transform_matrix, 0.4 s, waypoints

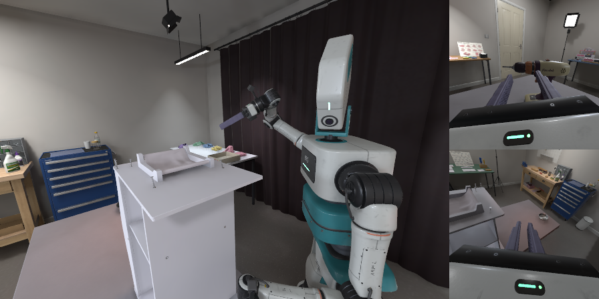R 496 -140 618, 87 10 -47, 13 -99 3, 18. L 315 532 173, -17 99 0, 97 17 20, 64. Base. Camera 331 732 703, 18 -96 -22, -98 -17 -3
right matrix: 0.468 0.126 0.875 0.496 0.086 -0.992 0.096 -0.140 0.880 0.030 -0.474 0.618; gripper: 0.018
left matrix: -0.194 0.966 -0.172 0.315 -0.039 0.168 0.985 0.532 0.980 0.198 0.005 0.173; gripper: 0.064
base: 0.000 0.000 0.000

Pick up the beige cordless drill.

right matrix: 0.468 0.126 0.875 0.496 0.087 -0.992 0.097 -0.140 0.880 0.031 -0.475 0.618
left matrix: -0.194 0.957 -0.218 0.391 -0.046 0.213 0.976 0.566 0.980 0.199 0.003 0.107; gripper: 0.090
